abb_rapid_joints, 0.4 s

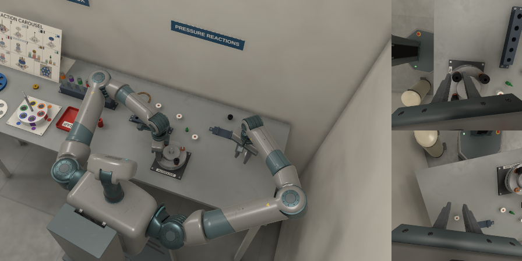R joints 131 53 -119 111 -67 86 62, 538 -322 202, 1 1 -100, 19 98 1, 36. L joints 97 21 -86 127 100 -92 -142, 417 32 109, 0 0 -100, 93 36 0, 36. Torso joints 585. Base. Camera -333 -439 1623, 52 21 -83, 46 -89 6
T_ROB_R: MoveAbsJ [130.6,53.0,-119.3,110.7,-67.2,85.7,62.0], vmax, fine, tool0;
T_ROB_R: g_MoveTo 36.2;
T_ROB_L: MoveAbsJ [97.4,21.2,-85.6,127.3,99.8,-91.5,-142.4], vmax, fine, tool0;
T_ROB_L: g_MoveTo 35.9;
Set_torso [584.8];
Set_base [0.0,0.0,0.0];

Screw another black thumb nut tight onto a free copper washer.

T_ROB_R: MoveAbsJ [130.6,53.0,-119.4,110.7,-67.2,85.6,62.0], vmax, fine, tool0;
T_ROB_L: MoveAbsJ [100.5,21.4,-89.0,127.2,100.8,-87.8,-83.5], vmax, fine, tool0;
Set_torso [585.6];
Set_base [0.0,-0.1,0.0];
